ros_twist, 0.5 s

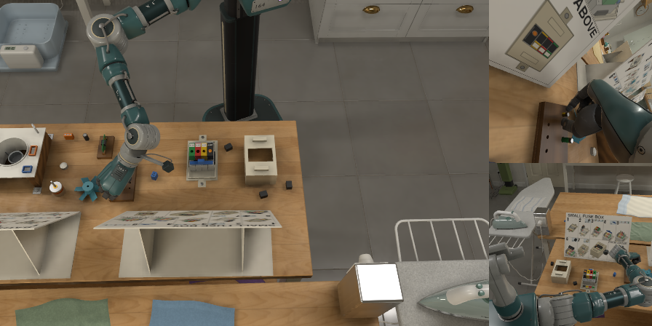R 463 -631 32, -25 -30 -92, 67 -74 6, 6, tips 15 30 124, 16 59 126, 6 43 74, -10 40 66, -21 39 60. Base. Camera 1096 -512 1172, -44 21 -87, 38 92 2

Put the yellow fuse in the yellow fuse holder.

twist: {linear: {x: 0.000, y: 0.000, z: 0.000}, angular: {x: 0.00, y: 0.00, z: 0.00}}
gripper: {position: 0.000}
thumb: {thumb_x: -0.001, thumb_y: 0.011, thumb_z: 0.000}
index: {index_x: 0.000, index_y: -0.011, index_z: -0.002}
middle: {middle_x: 0.000, middle_y: 0.000, middle_z: 0.000}
ring: {ring_x: 0.000, ring_y: 0.000, ring_z: 0.000}
little: {little_x: 0.000, little_y: 0.000, little_z: 0.000}
cmd_vel: {linear: {x: 0.000, y: 0.000}, angular: {z: 0.000}}
